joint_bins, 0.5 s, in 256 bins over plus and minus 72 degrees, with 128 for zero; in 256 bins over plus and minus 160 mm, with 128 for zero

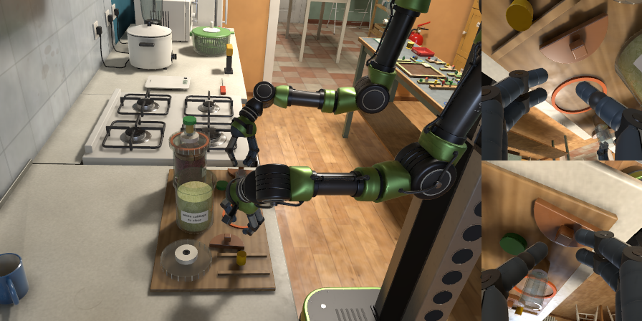R joints 10 1 89 44 -60 138, 536 -190 65, 3 31 -95, -90 -41 -16, 28, tips 0 -23 145, 12 22 146, -12 22 146. L joints 5 7 86 45 -67 135, 559 152 91, -3 -31 -95, 80 -58 16, 29, tips 0 24 146, 12 -23 146, -12 -23 146. Torso joints 805. Base. Camera 648 948 774, -8 -85 -53, -100 6 6

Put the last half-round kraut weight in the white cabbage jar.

128 128 126 129 129 126 58 128 128 128 128 128 128 128 128 128 128 134 120 130 129 124 59 128 128 128 128 128 128 128 128 128 128 128 128 128
